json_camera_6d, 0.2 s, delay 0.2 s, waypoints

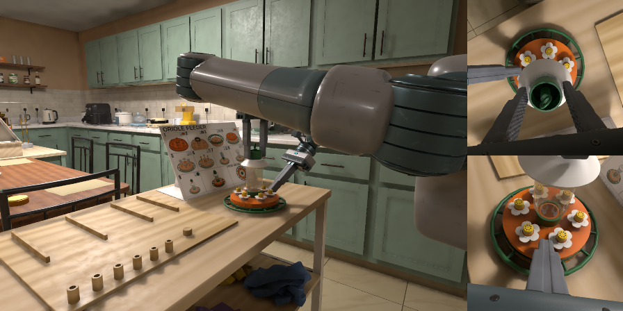R 141 119 1006, -66 73 -15, -38 -16 91, 0. L 73 -5 956, 0 99 16, -80 9 -59, 57. Base. Camera 1154, 0 -99 -17
{"right": {"position": [0.141, 0.119, 1.006], "rotation": [-0.645, -0.661, -0.384, -0.379, -0.159, 0.912], "gripper": 0.000}, "left": {"position": [0.073, -0.005, 0.956], "rotation": [0.595, 0.132, -0.793, -0.804, 0.094, -0.588], "gripper": 0.057}, "base": [0.000, 0.000, 0.000]}

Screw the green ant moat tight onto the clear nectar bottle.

{"right": {"position": [0.141, 0.125, 1.006], "rotation": [-0.663, -0.641, -0.386, -0.378, -0.158, 0.912], "gripper": 0.000}, "left": {"position": [0.072, -0.005, 0.957], "rotation": [0.996, -0.014, 0.094, 0.094, 0.166, -0.982], "gripper": 0.057}, "base": [0.000, 0.000, 0.000]}
